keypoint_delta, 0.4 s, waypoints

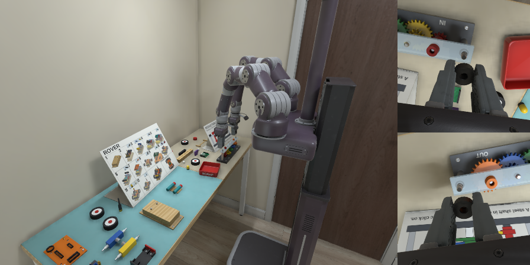R 253 566 1367, 0 100 1, -49 1 -87, 25. L 136 566 1159, 0 100 0, -50 0 -87, 25. Base. Camera 684, 0 38 92, 100 1 0

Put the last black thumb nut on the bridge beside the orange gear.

R515514496488500477512500520 L511514495512500521488500479 B500500500
